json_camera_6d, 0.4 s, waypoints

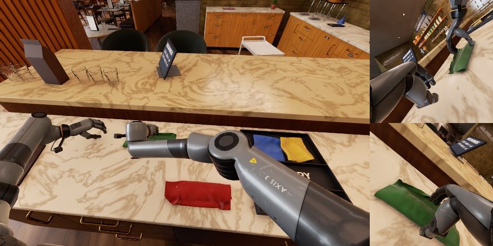R -185 88 756, 1 69 72, 8 -72 69, 70, tips 17 4 123, 27 90 124, 6 90 124, -16 90 121. L -436 55 770, 37 39 85, -68 73 -4, 21, tips 17 -28 123, 25 -65 125, 6 -65 125, -14 -65 121. Base. Head 6 46. Camera 645, 0 -70 -72
{"right": {"position": [-0.185, 0.088, 0.756], "rotation": [-0.997, -0.054, 0.060, 0.081, -0.722, 0.688], "gripper": 0.070, "thumb": [0.017, 0.004, 0.123], "index": [0.027, 0.090, 0.124], "middle": [0.006, 0.090, 0.124], "ring": [-0.016, 0.090, 0.121]}, "left": {"position": [-0.436, 0.055, 0.770], "rotation": [0.636, 0.560, -0.531, -0.680, 0.732, -0.042], "gripper": 0.021, "thumb": [0.017, -0.028, 0.123], "index": [0.025, -0.065, 0.125], "middle": [0.006, -0.065, 0.125], "ring": [-0.014, -0.065, 0.121]}, "base": [0.000, 0.000, 0.000], "head": [0.098, 0.799]}

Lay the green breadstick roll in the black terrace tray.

{"right": {"position": [-0.186, 0.107, 0.773], "rotation": [-0.997, -0.054, 0.060, 0.081, -0.722, 0.687], "gripper": 0.070, "thumb": [0.017, 0.004, 0.123], "index": [0.027, 0.090, 0.124], "middle": [0.006, 0.090, 0.124], "ring": [-0.016, 0.090, 0.121]}, "left": {"position": [-0.437, 0.055, 0.770], "rotation": [0.633, 0.561, -0.533, -0.682, 0.730, -0.041], "gripper": 0.021, "thumb": [0.017, -0.027, 0.123], "index": [0.025, -0.065, 0.124], "middle": [0.006, -0.065, 0.125], "ring": [-0.015, -0.066, 0.120]}, "base": [0.000, 0.000, 0.000], "head": [0.098, 0.799]}
